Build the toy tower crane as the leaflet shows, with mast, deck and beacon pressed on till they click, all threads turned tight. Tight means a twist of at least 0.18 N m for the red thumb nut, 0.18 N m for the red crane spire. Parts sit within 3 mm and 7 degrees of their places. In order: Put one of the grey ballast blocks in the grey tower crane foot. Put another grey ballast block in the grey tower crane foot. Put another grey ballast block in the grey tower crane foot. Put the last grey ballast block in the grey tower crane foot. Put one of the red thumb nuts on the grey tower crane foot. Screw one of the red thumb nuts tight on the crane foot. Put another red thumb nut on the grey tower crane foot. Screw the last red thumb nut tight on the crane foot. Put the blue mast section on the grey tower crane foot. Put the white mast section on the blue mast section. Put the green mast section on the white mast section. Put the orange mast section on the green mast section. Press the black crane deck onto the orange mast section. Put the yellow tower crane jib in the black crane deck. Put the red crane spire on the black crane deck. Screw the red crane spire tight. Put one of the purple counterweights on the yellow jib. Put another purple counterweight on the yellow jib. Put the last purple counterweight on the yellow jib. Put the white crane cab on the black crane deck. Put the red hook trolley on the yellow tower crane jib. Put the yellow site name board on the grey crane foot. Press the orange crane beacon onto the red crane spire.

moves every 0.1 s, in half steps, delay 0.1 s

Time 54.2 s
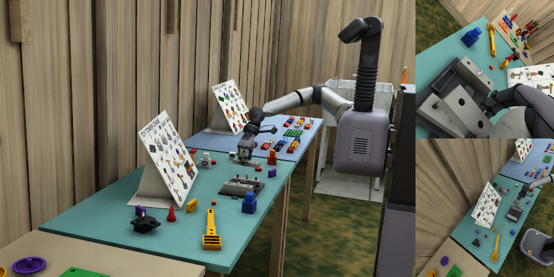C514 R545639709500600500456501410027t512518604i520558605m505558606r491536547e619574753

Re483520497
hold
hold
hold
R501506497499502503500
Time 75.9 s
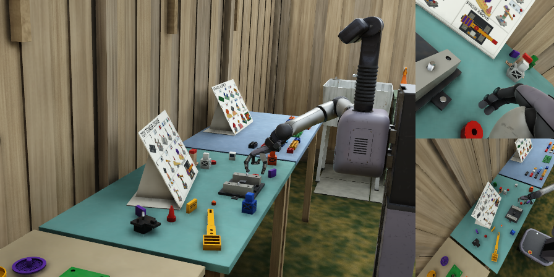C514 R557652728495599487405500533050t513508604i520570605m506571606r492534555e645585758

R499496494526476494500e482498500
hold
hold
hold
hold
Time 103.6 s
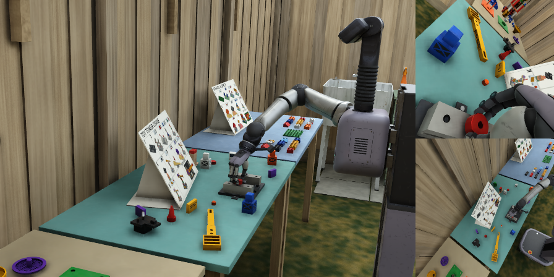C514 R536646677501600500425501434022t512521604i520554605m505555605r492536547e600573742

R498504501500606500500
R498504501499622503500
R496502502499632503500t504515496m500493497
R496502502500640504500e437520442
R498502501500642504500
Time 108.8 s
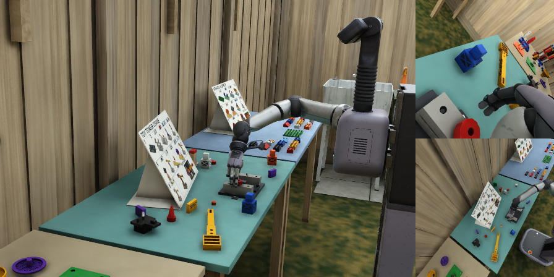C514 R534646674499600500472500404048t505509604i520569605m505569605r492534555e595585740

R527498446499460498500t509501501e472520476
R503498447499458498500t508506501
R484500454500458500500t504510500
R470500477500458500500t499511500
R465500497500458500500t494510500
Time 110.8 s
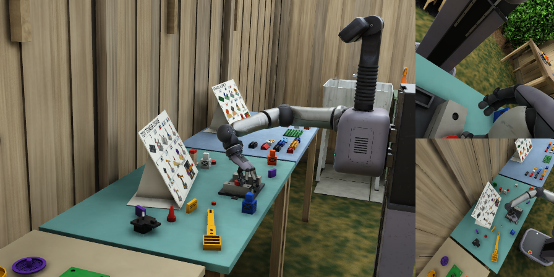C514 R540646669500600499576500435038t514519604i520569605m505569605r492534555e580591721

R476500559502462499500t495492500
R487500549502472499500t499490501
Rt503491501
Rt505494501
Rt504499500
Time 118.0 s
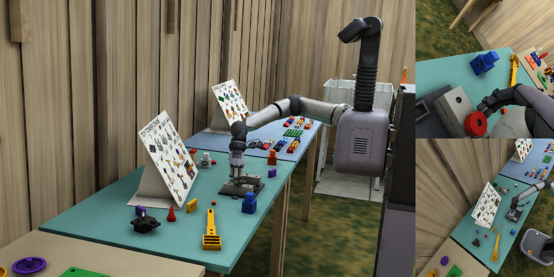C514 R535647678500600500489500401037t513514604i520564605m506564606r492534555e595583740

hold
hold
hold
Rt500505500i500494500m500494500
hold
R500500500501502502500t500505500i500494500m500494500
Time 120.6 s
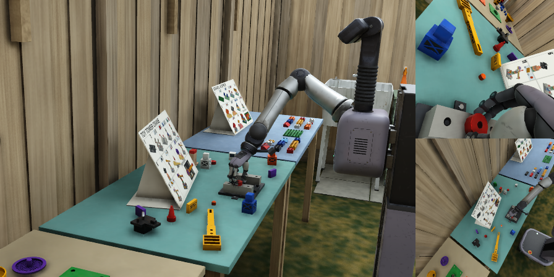C514 R536647677501600500416501445021t511521604i520554605m504555606r492535547e596556731

R501498502501568502500
R501498502501598502500
R499498503501628502500
R499498503499646503500t506525490m500484493
R499498503499628503500
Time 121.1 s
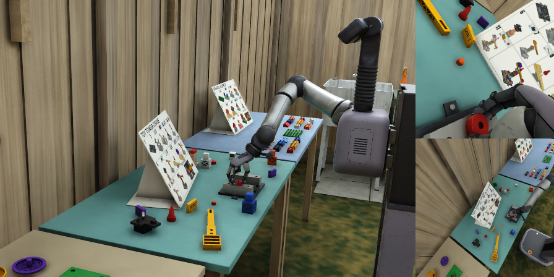C514 R535647677501600500400501507021t507522604i520553605m505557606r492536546e592564731

R502498504501586502500t509526491
hold
Rt514527491
Rt515527490
hold
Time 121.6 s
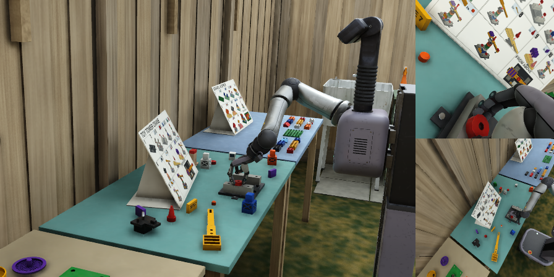C514 R535647677500600500409500542019t504522603i521552605m505556606r492536546e587565726

Rt517526490
R504496504500520500500
R504496504500550500500
R504498503500562500500t516527490i496488496
R502498499502548499500t513527490i496486495
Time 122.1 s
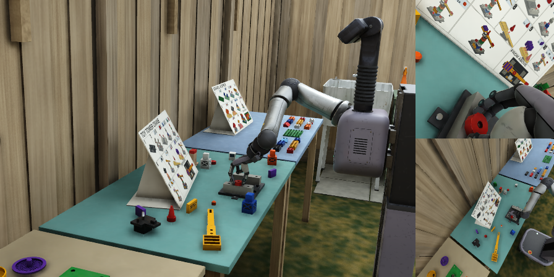C514 R535647678499600500418500558021t509522604i521554605m505556606r492536546e585565723

hold
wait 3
Rt511521493i497489496m500488495
Rt504507499i499496499m500496499
R503496501t500499500i500501500m500501500
Rt500498500i500502500m500502500
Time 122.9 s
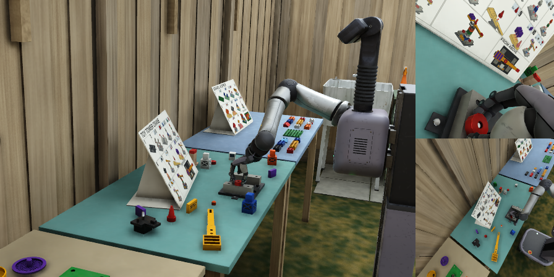C514 R535647678500600500425499566021t509521604i521554605m505557606r492536546e584565720

Rt500497500i500504500m500503500
R503492501t500496500i500504500m500504500
R502456499t502490500i500513500m500510500r500499504
R501416502t503489500i499513500m500511499r500498506e527460518
R496388522500498500500t503492500m500508499r500498507e545452536
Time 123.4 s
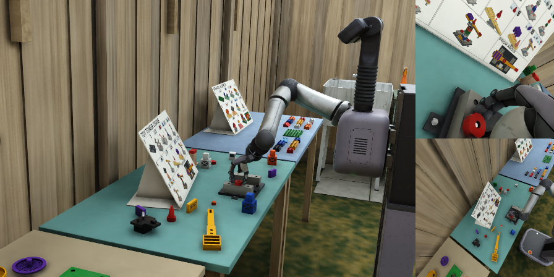C514 R535645678500600500425500567034t509515604i522561606m505563606r492536547e584564720

R489384550499496498500
R481410590499496498500t501499500i499501500r500500503
R471442624500496500500
R466472647e572508580
R465488657r500500501e567522576
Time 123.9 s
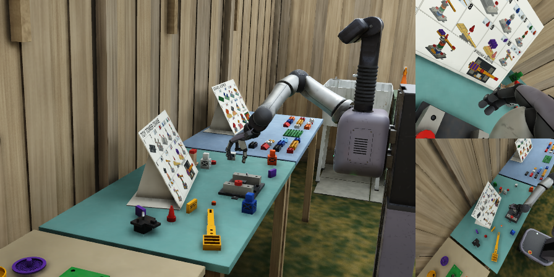C514 R532626693500600500424500565051t512508604i520570605m505571605r492534555e598557733

R464496659500498500500e561530568
R464498659e556530557
R464498659e548530547
R464498659501498502500e539530538
R463498662e529530530
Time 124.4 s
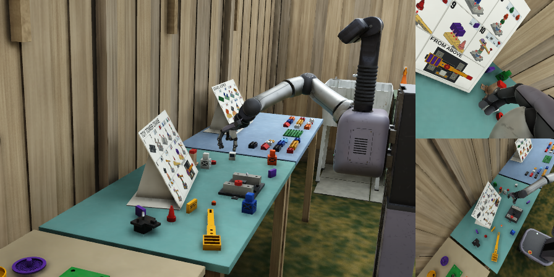C514 R525625721500600499423501564051t512508604i520570605m505571605r492534556e607562743

R463500662503498501500e518530522
R465500661
R464502659
R465516657
R467538644501498502500
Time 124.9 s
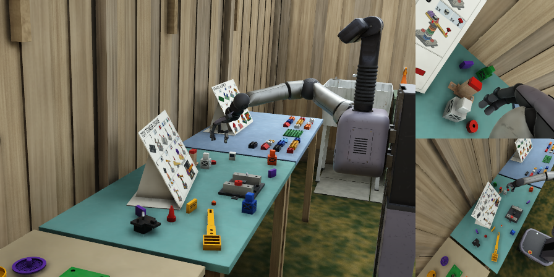C514 R518625753500600499423501563051t512508604i520570605m505571605r492534556e610567748

R476574608
R485606568e466566495
R493618530e473566496
R497612513
R501578502
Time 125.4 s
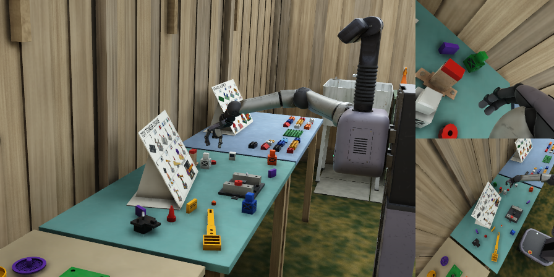C514 R513642774500600499422500563051t512508604i520570605m505571605r492534556e603580746

hold
hold
R501502497
hold
hold
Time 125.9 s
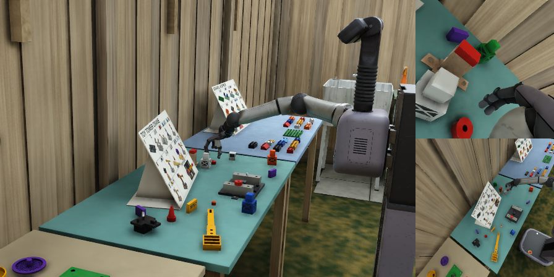C514 R513650774500600500422500563051t512508604i520570605m505571605r492534556e602583746

R500518496t500505500i500496500m500496500
R502534495t500506500i500495500m500495500
R502542495i500495500m500495500
R500536496t500505500i500495500m500495500
R501524497t500504500i500495500m500495500
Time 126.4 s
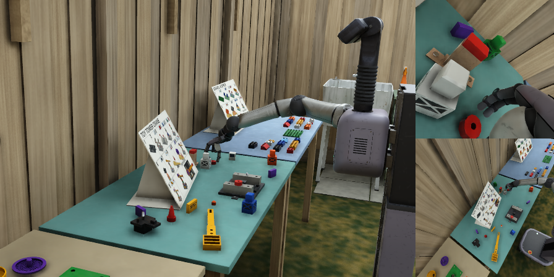C514 R513655774500600500422500563040t513513604i520566605m505566605r492534556e601585745

R501512497502500499500t500504500i500495500m500495500
R502502499t500503500i500494500m500495500
Rt500504500i500494500m500495500
Ri500494500m500495500
Rt500504500i500494500m500495500
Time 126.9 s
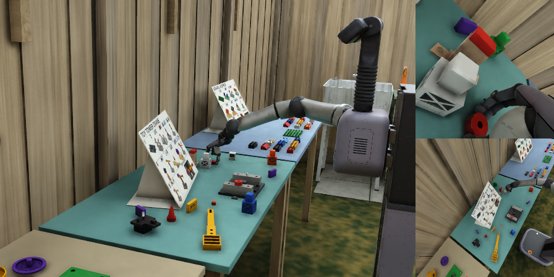C514 R513658774500600500422500563026t513518604i520557606m505558605r492534556e600586745

Rt500499500i500498500m500495500
Rt500504499i500498499m500499499
Rt501511498i499496498m500497498r500500498
Rt501517496i499493498m500495497
Rm500494498r500500497
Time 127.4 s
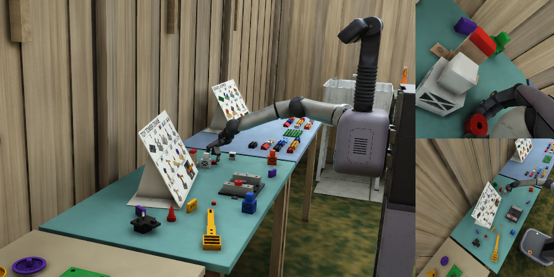C514 R513658774500600500422500563024t513519604i520555605m505556605r492534555e600586745

Rt501516496i499491498m500493498
Rr500500498
Rt502515496r500500498
R501490497r500500498
R501458497
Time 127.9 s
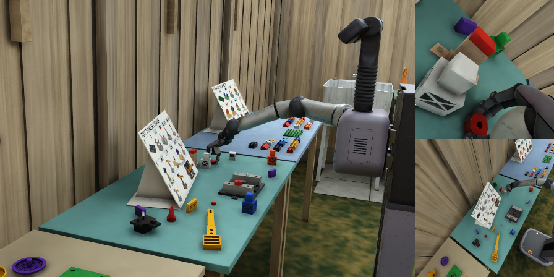C514 R513657774500600500422500563023t512520604i520554606m505555605r492534551e600586745

R501418497r500500498
R504382491500494500500e530448516
R512368476500486500500e544442520
R528384444500464500500t503515496r500501498e564448530
R544414410500442500500e581462537
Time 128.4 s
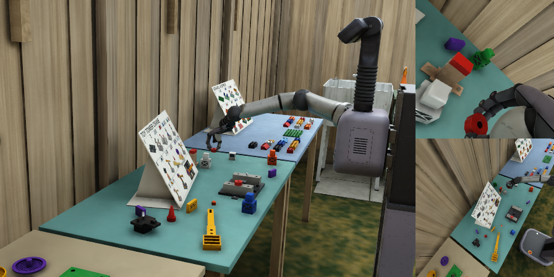C514 R515638771500600500418500557022t512520604i520555606m505555605r492534549e607577748

R556450384500426500500e587482539
R563474372500418500500
R565490367500414500500i498491497r499501499
R567498366499412498500
R567504366499412498500
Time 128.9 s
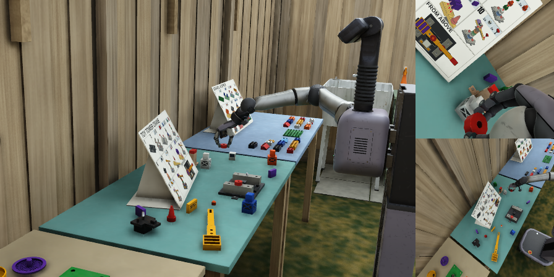C514 R525632750500600501401500513022t513520604i520555606m505555605r491535547e620574753

R567508366498412501500
R567512366498412501500
R567516366498412501500
R565522367499412498500e502522504
R563528372499416498500
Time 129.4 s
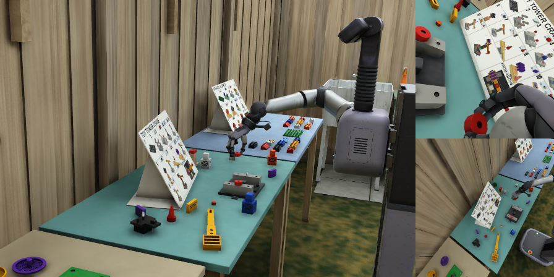C514 R539634721499600501413500450022t513520604i520555605m505555605r491536547e628577756

R552544393499430498500
R537556423498448501500
R521546453498470501500
R512528476
hold
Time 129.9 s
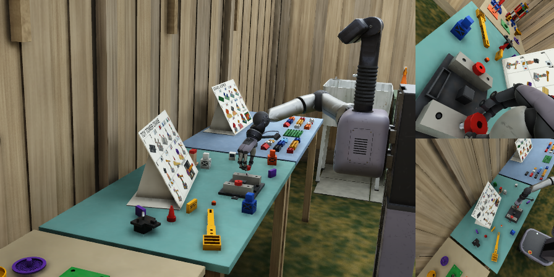C514 R546642707499600500435500424022t513520604i520555605m505555605r491536547e625580756

hold
R501500497
Rt501515496
R499500498
R499506498
R499512498499500498500
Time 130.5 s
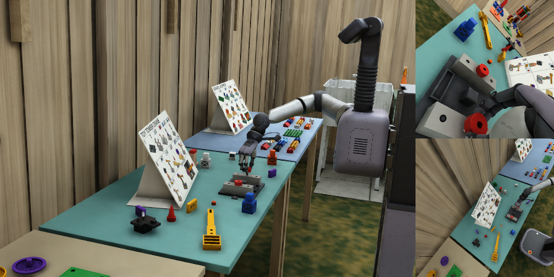C514 R546643706499600500436500423022t513520604i520555605m505555605r491536547e624581756

R500516500
R500516500499504498500
R500512500502530499500e504482500
R500506500502558499500e508466498
R502502499502580499500
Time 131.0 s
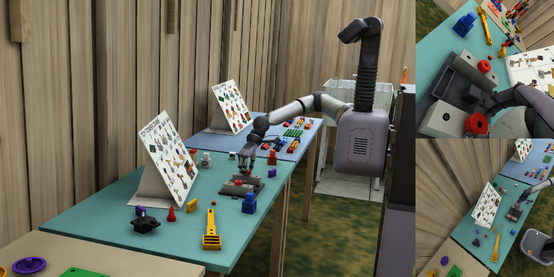C514 R546646707501600500430500429022t513520604i520555605m505555605r491536547e624581756

R502502499500590500500
R500502500498594501500
R500500500499600503500e487504496
R500500500501614502500
R498500501501628502500
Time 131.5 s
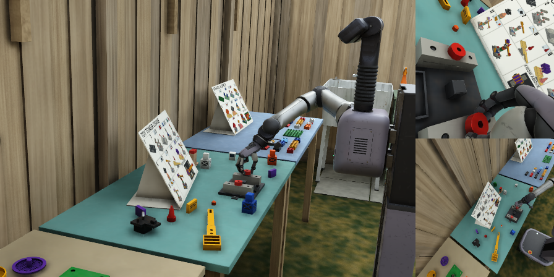C514 R546646707502600500401502490022t512521604i520555605m505556605r491536547e623576755

R498500501502636504500
R500500500502640504500e399504455
R500500500502642504500
R500500500502630504500
R502500499503592501500
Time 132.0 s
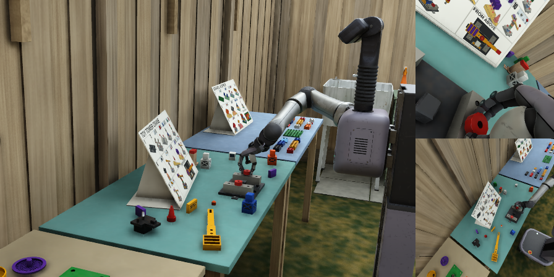C514 R546646707500600499426501567022t512520604i520554605m505555605r491536547e609576749

hold
hold
hold
hold
hold
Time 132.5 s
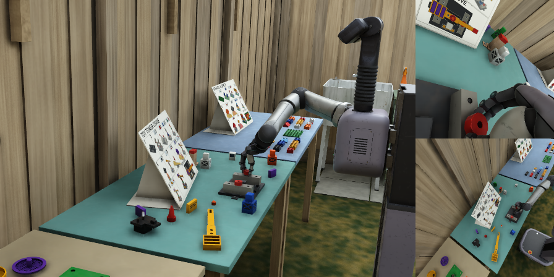C514 R546646707500600500450500586022t512520604i520554605m505555605r491536547e601577744

Rt502510498i499495499m500496499
R501500497500498500500t501502500i500499500m500499500
R501500497500488500500t500499500i500501500m500501500
R501500497500472500500t500498500i500502500m500502500
R502498499500432500500t500497500i500503500m500503500e554500536
R502496499500392500500t500495500i500507500m500507500r500500501
R501494497500362500500t500491500i500513499m500513499r500499504
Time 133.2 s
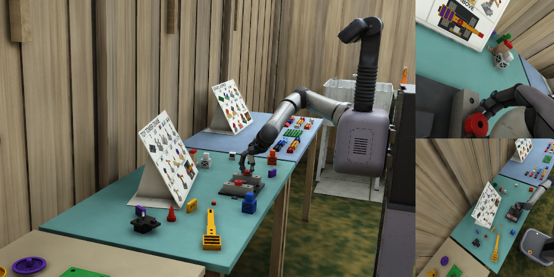C514 R546646707500600500438500579027t512518604i520557606m505558605r491536547e603576746

R501494497500356500500t500493501i500510500m500510500r501498506
R489492496501390502500t501496500r501498506
R478494496500434504500r500499505
R469496482499460503500r500500503e491500496
R466498468501466502500e476502492
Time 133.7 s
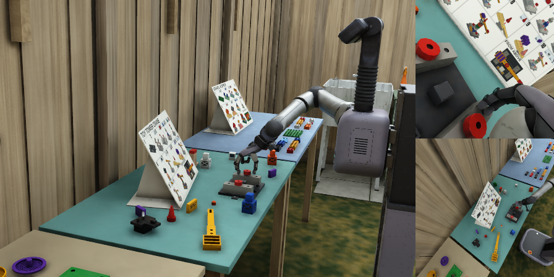C514 R545646707501600500401501511047t512510604i520569606m505569605r492533554e620576754

R461498463500464500500e466494486
R453500470500462500500e462492483
R452500489500460500500t501506501
R456500506500460500500t499508501
R474500524500460500500t496508500
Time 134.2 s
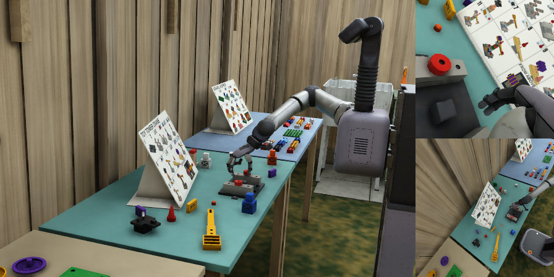C514 R537646702501600500401501483051t517506605i520569606m505569605r492534555e613574751

R494500537501460502500t494506500
R519500533501460502500t493502500
R539500523501458502500t494498500
R551500503500458500500t496496500
R555500484500458500500t499494500
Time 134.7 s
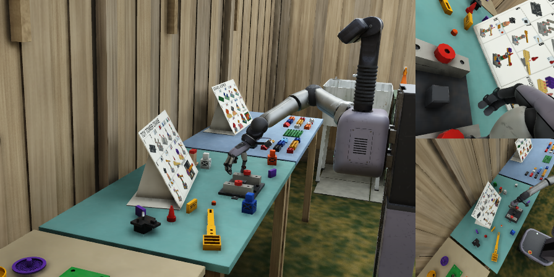C514 R537646707500600500410500457040t509516604i520569606m505569605r492534555e619575753

R545500464500460500500t502493500
R530498449500460500500t505493500
R508498440499460498500t508496500
R488498441499458498500t509501500
R471500456500460500500t508506501
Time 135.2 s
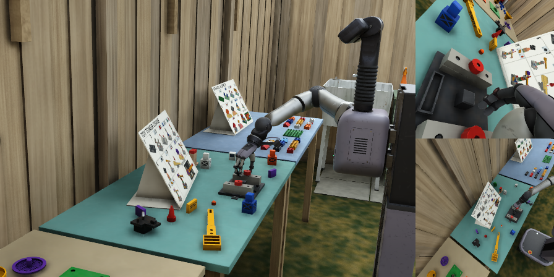C514 R544646701500600500425500434055t510501604i520569606m505569605r492534555e618576753

R461500475500458500500t503508500
R462500501500458500500t499509500
R473500522500458500500t495508500
R494500537498458501500t492504500
R516500541498458501500t491499500
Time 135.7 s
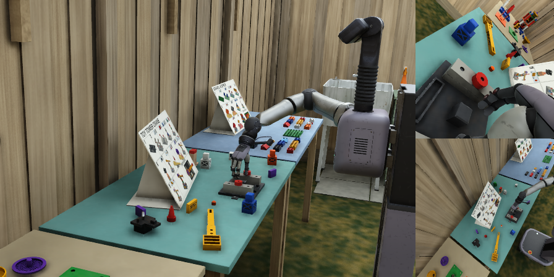C514 R538646698501600500446501416042t519515604i520569606m505569605r492534555e611580751

R538502535500458500500t493495500e525526514
R552502523500458500500t496491501
R558502500502458499500t500490501
R556502478501460497500t504490501
R544500458501460497500t508495501
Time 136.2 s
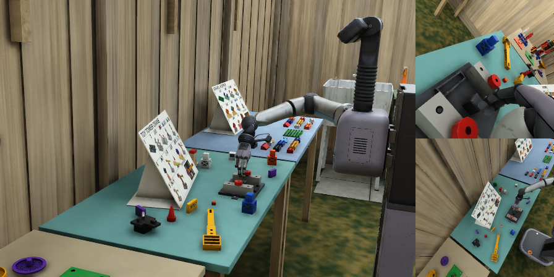C514 R545646703500600500472500404048t504509604i520569606m505569605r492534555e615584753

R527498446499460498500t510500501
R503498447500458500500t508505501
R485498456500458500500t504509501
R470500477500458500500t500511500
R466500499500458500500t495511500
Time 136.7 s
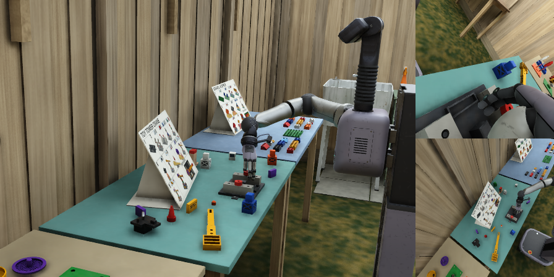C514 R548646695500600500499500400053t521504605i520569606m505569605r492534555e608584749

R471500523500458500500t492506500
R484502544502458499500t491501500
R505502551502458499500t492496500
R525502550502458499500t495491500e504508503
R545502536502458499500t499488501e517510512
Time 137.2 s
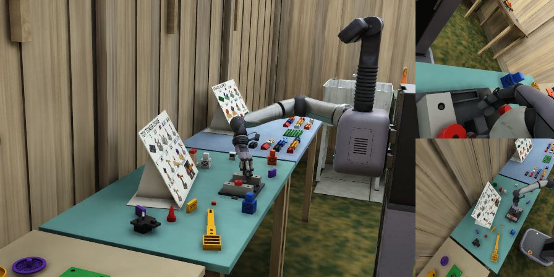C514 R544646700500600500527500404037t508520603i520569606m505569605r492534555e603585746

R556502519502460499500t504488501e520506512
R561500496502460499500t509493501
R553500476502460499500t511499501
R534500461501458497500t510505501
R513500455501458497500t505508500
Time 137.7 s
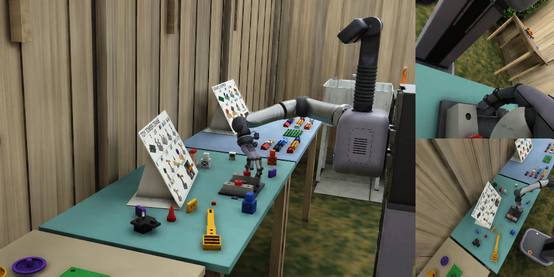C514 R554646702499600500553500415057t514500604i520569606m505569605r492534555e604586747

R490500462502458499500t501510500
R473500478502458499500t495510500
R462500501500458500500t493506500
R460500522500458500500t491501500
R465502547502458499500t491495500
